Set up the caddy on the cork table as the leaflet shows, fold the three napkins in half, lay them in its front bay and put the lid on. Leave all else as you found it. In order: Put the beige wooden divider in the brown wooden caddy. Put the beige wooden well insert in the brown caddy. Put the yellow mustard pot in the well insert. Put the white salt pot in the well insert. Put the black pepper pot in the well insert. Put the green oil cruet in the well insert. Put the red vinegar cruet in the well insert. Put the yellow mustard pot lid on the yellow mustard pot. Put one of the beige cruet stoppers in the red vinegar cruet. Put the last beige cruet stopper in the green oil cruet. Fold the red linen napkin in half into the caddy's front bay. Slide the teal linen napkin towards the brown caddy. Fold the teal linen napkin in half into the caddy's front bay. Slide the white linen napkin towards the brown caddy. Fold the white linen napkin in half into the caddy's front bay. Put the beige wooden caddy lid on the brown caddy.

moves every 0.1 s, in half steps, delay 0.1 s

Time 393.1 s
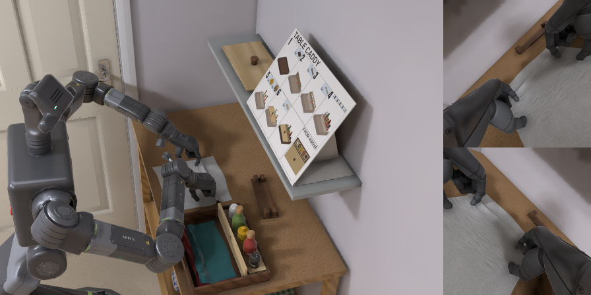C541 R488867611503600506586495551018t515524624i515572625m506544574r490540566l479539559e461832517 L474866654507600497400507496021t515479624i515428625m506457575r490460566l479461559e377805689

Rt500498501 Lt499496499
hold
Rt501497500 L502500499500500500500
R499502498499500503500 L502502499499500503500t500498500
R501504497498500504500t501497500 L502502499500500507500
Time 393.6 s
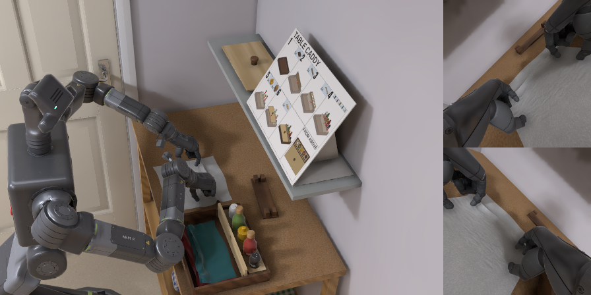C541 R488867611503600506586495550019t515524624i515572625m506544574r490540566l479539559e461832517 L474866654507600497400507496020t515477624i515428625m506457575r490460566l479461559e378805689

R500504500497500507500t501496501 L501504497500500507500
R500504500496500505500 L501504497501500506500t500499500
R499504498498500504500t500496501 L499502498500500504500
R499504498499500503500t501495501 L499502498
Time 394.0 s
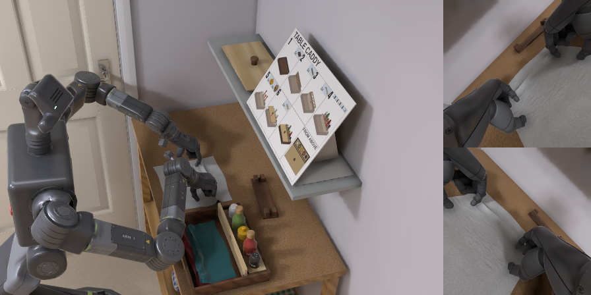C541 R488867611499600503586499551019t515523624i515572625m506544574r490540566l479539559e461831519 L475867654502600497400502496020t514477624i515428625m506457575r490460566l479461559e380805689

L499502498
Lt501500500
R496502498t500495501 L499504498
hold
Rt500494500 Lt501500501
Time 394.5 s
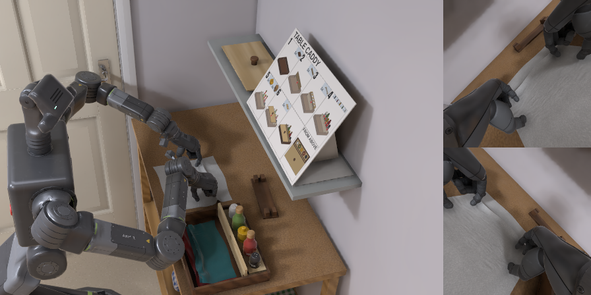C541 R488867611498600503586500550020t515523625i515572625m506544574r490540566l479539559e461831519 L475867654501600497400501496020t515477624i515428625m506457575r490460566l479461559e380805688

hold
Lt501501501
Rt500494501
Rt500502500i500497500
R496504498498500501500t501509499i501491499m500500497r500500497l500500498 L498504497499500503500
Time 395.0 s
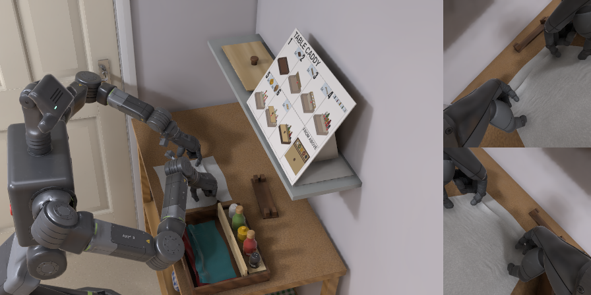C541 R488867611498600503586500550021t515522624i515572625m506544574r490540566l479539559e461831519 L475867654501600497400501496020t515478625i515428625m506457575r490460566l479461559e380805688

Rt501514497i501486497l501500497 L498504497500500504500
R499504498t501512498i501489498m500500497r500500497 Lt501502500
Rt500504499i500494499m500500497r500500497l501501497
Rt500499501i500499500m500500497r500500497
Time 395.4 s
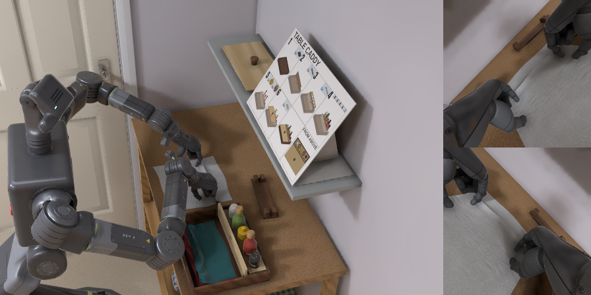C541 R488867611498600503586500550004t516534622i516563624m506543571r490540563l479539557e461831519 L475867654499600497400499496020t515478625i515429625m506457575r490460566l479461559e381805688

R496502498t499488502i499511502m500499503r500501503l500500504 Li499499500
Ri499513502
Rt499488502i499514502l500499504
Rt499490501i498513501m500501502r500500502 Lt501502500
